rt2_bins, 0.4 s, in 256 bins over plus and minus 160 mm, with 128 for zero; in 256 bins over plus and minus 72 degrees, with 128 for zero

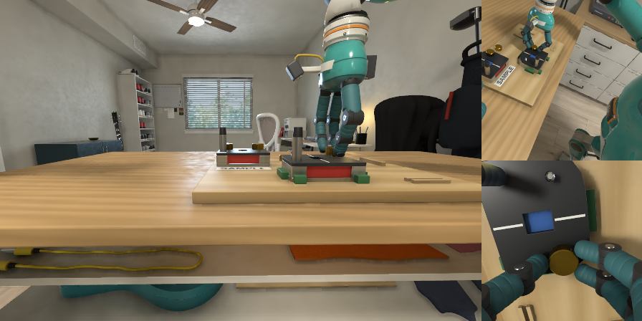R 514 -73 63, 1 0 -100, 99 12 1, 22, tips 0 -20 145, 12 19 146, -12 18 147. L 298 268 323, 29 -84 -46, -86 -44 27, 126, tips 0 75 145, 12 -74 147, -12 -74 147. Base. Camera 180 18 89, 97 19 -17, 19 -98 0

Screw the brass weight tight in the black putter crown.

0 128 128 128 128 128 111 253 128 138 124 128 120 126 128 119 125 128 128 128 128 128 128 0 128 128 128 128 128 128 128 128 128 128 128 128
